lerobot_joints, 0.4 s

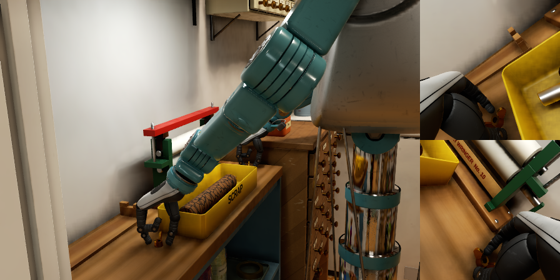R joints 10 40 -45 87 20 -33 27, 402 -254 16, 0 0 -100, 96 29 0, 12, tips 16 26 123, 16 63 124, 6 43 73. L joints 21 49 -64 86 2 -44 84, 406 338 16, 0 0 -100, -96 -26 0, 17, tips 15 -24 124, 15 -69 125, 6 -43 74. Torso joints 494. Base. Camera -28 1030 412, 40 -89 -22, -92 -40 -3
{"right_j1.pos": 10.3, "right_j2.pos": 40.1, "right_j3.pos": -44.6, "right_j4.pos": 86.8, "right_j5.pos": 19.8, "right_j6.pos": -33.0, "right_j7.pos": 27.4, "right_grip.pos": 13, "right_thumb_x.pos": 15.7, "right_thumb_y.pos": 25.8, "right_thumb_z.pos": 123.5, "right_index_x.pos": 16.4, "right_index_y.pos": 63.0, "right_index_z.pos": 123.9, "right_middle_x.pos": 6.0, "right_middle_y.pos": 43.4, "right_middle_z.pos": 73.2, "left_j1.pos": 21.2, "left_j2.pos": 49.2, "left_j3.pos": -63.9, "left_j4.pos": 86.5, "left_j5.pos": 2.0, "left_j6.pos": -44.2, "left_j7.pos": 83.7, "left_grip.pos": 18, "left_thumb_x.pos": 14.7, "left_thumb_y.pos": -24.5, "left_thumb_z.pos": 124.5, "left_index_x.pos": 14.9, "left_index_y.pos": -69.4, "left_index_z.pos": 125.4, "left_middle_x.pos": 6.3, "left_middle_y.pos": -43.5, "left_middle_z.pos": 74.3, "t1.pos": 494.5, "forward.pos": 0.0, "left.pos": 0.0, "turn_left.pos": 0.0}

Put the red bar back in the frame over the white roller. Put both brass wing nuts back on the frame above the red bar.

{"right_j1.pos": 10.4, "right_j2.pos": 39.8, "right_j3.pos": -44.6, "right_j4.pos": 86.2, "right_j5.pos": 19.7, "right_j6.pos": -32.7, "right_j7.pos": 27.3, "right_grip.pos": 18, "right_thumb_x.pos": 15.7, "right_thumb_y.pos": 24.0, "right_thumb_z.pos": 124.5, "right_index_x.pos": 15.4, "right_index_y.pos": 69.0, "right_index_z.pos": 126.0, "right_middle_x.pos": 5.9, "right_middle_y.pos": 43.5, "right_middle_z.pos": 73.3, "left_j1.pos": 21.1, "left_j2.pos": 48.8, "left_j3.pos": -63.9, "left_j4.pos": 85.7, "left_j5.pos": 1.7, "left_j6.pos": -43.8, "left_j7.pos": 83.8, "left_grip.pos": 18, "left_thumb_x.pos": 14.6, "left_thumb_y.pos": -24.2, "left_thumb_z.pos": 124.7, "left_index_x.pos": 14.7, "left_index_y.pos": -69.6, "left_index_z.pos": 125.4, "left_middle_x.pos": 6.2, "left_middle_y.pos": -43.5, "left_middle_z.pos": 74.0, "t1.pos": 494.5, "forward.pos": 0.0, "left.pos": 0.0, "turn_left.pos": 0.0}
